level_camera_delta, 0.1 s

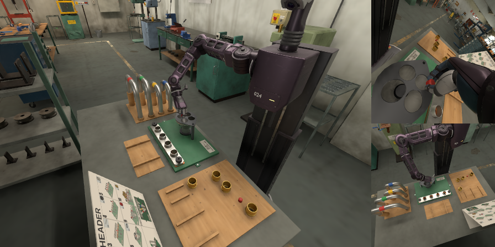R -12 580 860, 1 100 0, 42 0 -91, 10, tips 13 26 104, 19 48 105, 5 50 106, -8 36 47, -18 35 43. Base. Camera 741, 0 60 80, 100 -1 0

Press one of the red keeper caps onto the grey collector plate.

R489501557500512501490t501510497i499495498m500494497r500499501l500500500 B500500500
